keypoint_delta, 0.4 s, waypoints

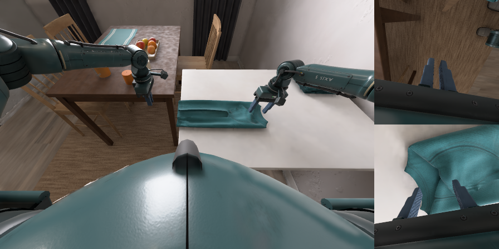R 340 463 418, -10 100 -1, -100 -10 0, 61. L -174 432 443, -1 100 0, -5 0 -100, 12. Base. Head 0 54. Camera 1284, 0 81 58, 100 0 0

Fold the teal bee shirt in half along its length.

R496523500507499500498500500 B500500500
